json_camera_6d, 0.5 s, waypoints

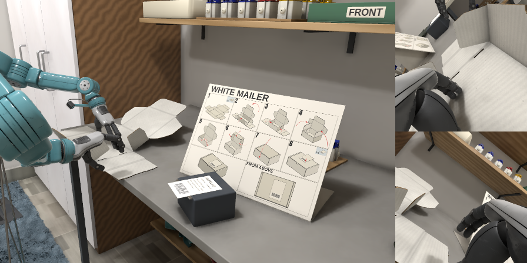R -262 77 972, 41 56 72, 63 -74 22, 60, tips 15 9 124, 21 84 126, 4 84 126. L -342 38 1239, 4 93 36, -74 -22 64, 95, tips 15 8 123, 21 -102 125, 4 -102 125. Base. Camera 1269, 2 -94 -33
{"right": {"position": [-0.262, 0.077, 0.972], "rotation": [-0.658, -0.370, 0.656, 0.634, -0.742, 0.218], "gripper": 0.060, "thumb": [0.015, 0.009, 0.124], "index": [0.021, 0.084, 0.126], "middle": [0.004, 0.084, 0.126]}, "left": {"position": [-0.342, 0.038, 1.239], "rotation": [-0.676, 0.293, -0.676, -0.736, -0.218, 0.641], "gripper": 0.095, "thumb": [0.015, 0.008, 0.123], "index": [0.021, -0.102, 0.125], "middle": [0.004, -0.102, 0.125]}, "base": [0.000, 0.000, 0.000]}

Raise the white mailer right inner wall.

{"right": {"position": [-0.253, 0.138, 0.982], "rotation": [-0.508, -0.463, 0.726, 0.683, -0.730, 0.012], "gripper": 0.060, "thumb": [0.015, 0.009, 0.124], "index": [0.021, 0.084, 0.126], "middle": [0.004, 0.085, 0.126]}, "left": {"position": [-0.346, 0.047, 1.242], "rotation": [-0.681, 0.282, -0.676, -0.732, -0.235, 0.639], "gripper": 0.080, "thumb": [0.017, 0.004, 0.124], "index": [0.021, -0.101, 0.125], "middle": [0.006, -0.099, 0.126]}, "base": [0.000, 0.000, 0.000]}
